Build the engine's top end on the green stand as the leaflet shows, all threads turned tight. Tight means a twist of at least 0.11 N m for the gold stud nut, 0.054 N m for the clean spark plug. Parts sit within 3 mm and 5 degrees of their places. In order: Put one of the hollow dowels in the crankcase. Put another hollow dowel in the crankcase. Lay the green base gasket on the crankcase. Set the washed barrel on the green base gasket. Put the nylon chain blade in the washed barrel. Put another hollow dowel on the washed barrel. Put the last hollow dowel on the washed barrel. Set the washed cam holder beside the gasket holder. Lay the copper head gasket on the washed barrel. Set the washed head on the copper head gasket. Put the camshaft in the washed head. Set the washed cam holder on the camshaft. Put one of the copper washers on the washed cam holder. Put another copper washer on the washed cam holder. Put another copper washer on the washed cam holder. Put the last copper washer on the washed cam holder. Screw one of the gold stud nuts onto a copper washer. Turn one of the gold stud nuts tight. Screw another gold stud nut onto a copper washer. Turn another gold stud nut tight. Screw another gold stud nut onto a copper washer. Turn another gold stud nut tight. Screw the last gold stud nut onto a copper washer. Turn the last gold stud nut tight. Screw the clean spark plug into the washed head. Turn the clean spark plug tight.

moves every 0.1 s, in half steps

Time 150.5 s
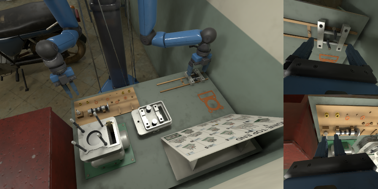C557 R414649343522591464586500551021e397624439 L581664393505599487595500531093e507627429

L502500505
L500500500500500500500
hold
L500502500
L500514500
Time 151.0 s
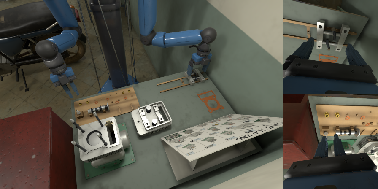C557 R414649343522591464586500551021e397624439 L581664393505599487595500531093e507627429

L500528500
L498536499
L498538499
L500530500
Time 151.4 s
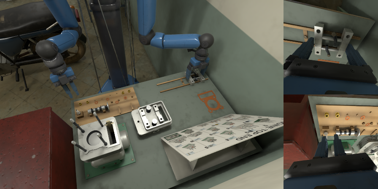C557 R414649343522591464586500551021e397624439 L580672393504599487595500531093e505627430

L500520500
L500510500
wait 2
L500500500500500500460
L500500500500500500460
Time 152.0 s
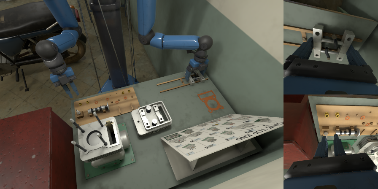C557 R414649343522591464586500551021e397624439 L580674393504599487595500531093e504627430

L500500500500500500460
hold
L500498500500500500490
L500498500500500500490
L501498498500500500490
hold
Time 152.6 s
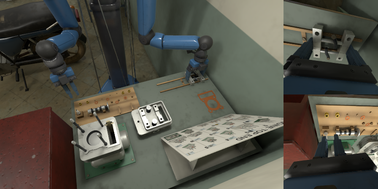C557 R414649343522591464586500551021e397624439 L581674393505599487595500531091e505627430

L500498500
hold
hold
L500486500
L500474500
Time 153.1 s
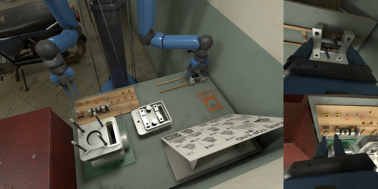C557 R414649343522591464586500551021e397624439 L581672393505599487595500531091e505627430

L497466501
L492462499
L477474493
L463492489
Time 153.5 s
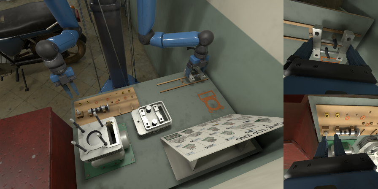C557 R414649343522591464586500551021e397624439 L578667392505599487595500531091e504627431

L467508491
L479520494
L490528498
L497530501
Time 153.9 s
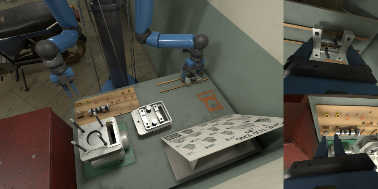C557 R414649343522591464586500551021e397624439 L573672391504599487595500531091e500627433

L500522500
L500512500
hold
hold
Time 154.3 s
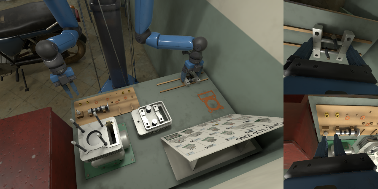C557 R414649343522591464586500551021e397624439 L573674391504599487595500531091e499627433

hold
L500500500500500500510
hold
hold
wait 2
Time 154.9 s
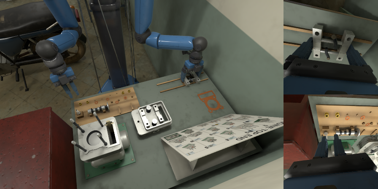C557 R414649343522591464586500551021e397624439 L573674391505599487595500531094e499627433

hold
hold
L500488500
L500474500
L500462500
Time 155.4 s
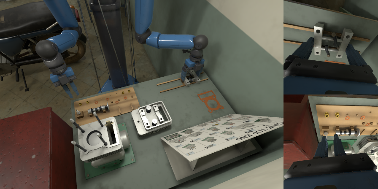C557 R414649343522591464586500551021e397624439 L573671391505599487595500531094e499627433

L500458500
L500466500
L500476500
L500486500
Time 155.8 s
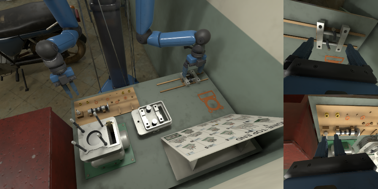C557 R414649343522591464586500551021e397624439 L573664391505599487595500531094e501627432

hold
hold
hold
L500516500
L500532500
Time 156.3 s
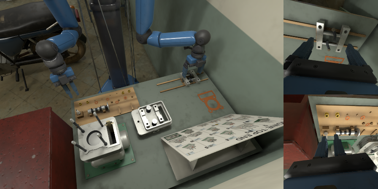C557 R414649343522591464586500551021e397624439 L573666391504599487595500531094e501627432

L500538500
L500536500
L500530500
L500522500
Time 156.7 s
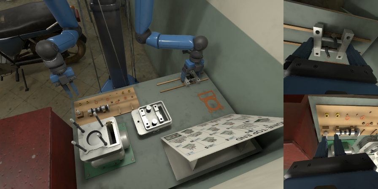C557 R414649343522591464586500551021e397624439 L573673391504599487595500531094e500627433

L500510500
hold
hold
L500500500497498501460
L500500500499498502460
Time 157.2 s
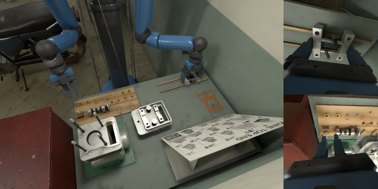C557 R414649343522591464586500551021e397624439 L573674391504599486595500532094e499627433

L500500500500500500460
L500498500501502498460
L500498500500500500490
L500500500500500500490
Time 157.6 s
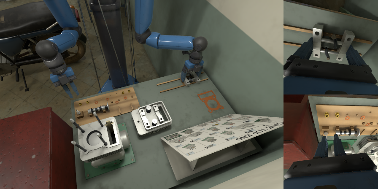C557 R414649343522591464586500551021e397624439 L573674391504599487595500532091e499627433

L500498500500500500490
hold
hold
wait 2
L500486500
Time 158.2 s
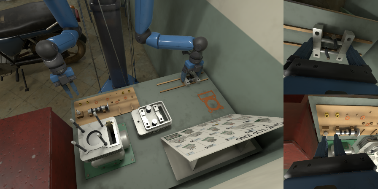C557 R414649343522591464586500551021e397624439 L573674391504599487595501532091e499627433

L500472500
L500464500
L500464500
L499486502
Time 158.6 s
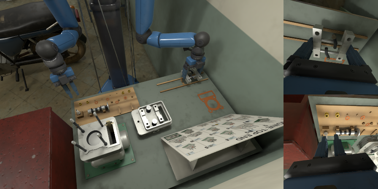C557 R414649343522591464586500551021e397624439 L573668391504599487595500532091e500627432

L499512502
L500528500
L500530500
L499522502
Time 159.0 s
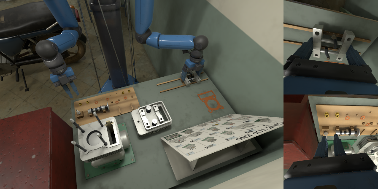C557 R414649343522591464586500551021e397624439 L573673391504599487595501532091e500627433

L500512500
L500506500
hold
hold
L500500500500500500510
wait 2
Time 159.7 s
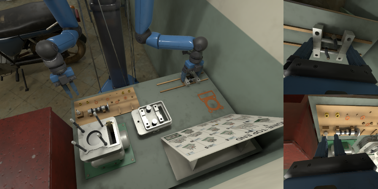C557 R414649343522591464586500551021e397624439 L573674391504599487595501532091e500627433

hold
hold
hold
hold
L500488500
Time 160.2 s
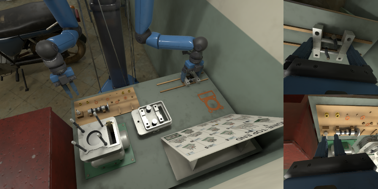C557 R414649343522591464586500551021e397624439 L573674391504599487595501532094e499627433

L500474500
L500464500
L500458500
L500464500
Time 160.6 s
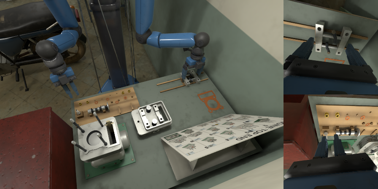C557 R414649343522591464586500551021e397624439 L573667391504599487595500532094e501627432

L499476502500500500500
L499488502
L500496500
hold
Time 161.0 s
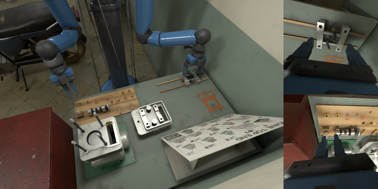C557 R414649343522591464586500551021e397624439 L573664391504599487595500532094e501627432

hold
L500514500
L500530500
L500538500
